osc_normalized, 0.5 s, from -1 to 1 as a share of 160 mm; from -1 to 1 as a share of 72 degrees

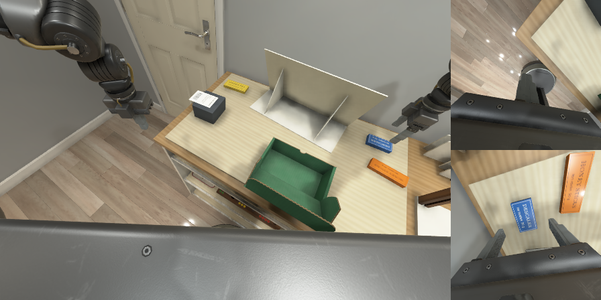R 531 -639 102, 0 0 -100, -85 53 0, 91. L 466 289 174, 0 0 -100, 0 -100 0, 0. Base. Head 2 57. Camera 119 3 579, 54 2 -84, 4 -100 0

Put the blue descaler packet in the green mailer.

[0.007, -0.002, -0.326, 0.000, 0.000, 0.014, -0.65, 0.000, 0.000, 0.000, 0.000, 0.000, 0.000, 0.99, 0.000, 0.000, 0.000, 0.000, 0.000]
